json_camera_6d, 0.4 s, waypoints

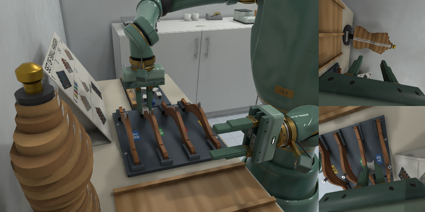R -44 2 736, 1 87 49, -97 13 -22, 17. L 115 70 488, -96 13 -24, 0 -87 -49, 52. Base. Camera 487, 0 -87 -49
{"right": {"position": [-0.044, 0.002, 0.736], "rotation": [0.255, 0.473, -0.844, -0.967, 0.133, -0.217], "gripper": 0.017}, "left": {"position": [0.115, 0.070, 0.488], "rotation": [0.273, 0.472, -0.838, 0.005, -0.872, -0.489], "gripper": 0.052}, "base": [0.000, 0.000, 0.000]}

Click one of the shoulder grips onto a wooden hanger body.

{"right": {"position": [-0.063, 0.079, 0.669], "rotation": [0.276, 0.463, -0.842, -0.961, 0.134, -0.242], "gripper": 0.009}, "left": {"position": [0.115, 0.070, 0.488], "rotation": [0.279, 0.471, -0.837, 0.006, -0.872, -0.489], "gripper": 0.052}, "base": [0.000, 0.000, 0.000]}
